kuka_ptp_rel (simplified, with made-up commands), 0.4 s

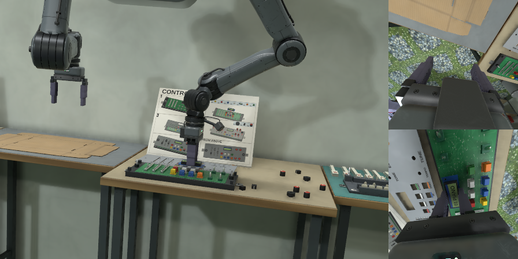R joints 31 40 -96 104 -47 -51 52, 194 -157 54, 0 0 -100, -99 12 0, 27. L joints -30 -5 10 130 5 -100 -16, 253 300 215, 0 0 -100, 0 -100 0, 94. Torso joints 656. Base. Camera -1247 -235 401, 99 5 -16, 7 -99 8

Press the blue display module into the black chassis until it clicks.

R: PTP_REL {A1 -0.42, A2 -0.73, A3 -0.81, A4 -2.37, A5 2.81, A6 0.79, A7 -2.32}
R: GRIP(0.0)
